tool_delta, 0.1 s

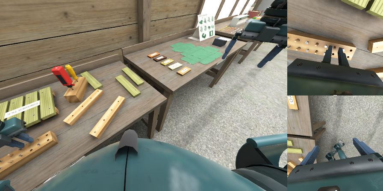R 392 182 364, -1 100 1, 84 1 -54, 110. L -499 431 128, 0 100 0, 73 0 68, 20. Base. Camera 499, 0 73 68, 100 0 0

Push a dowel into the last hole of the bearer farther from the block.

R500500500 L500500510500500500500 B500500500
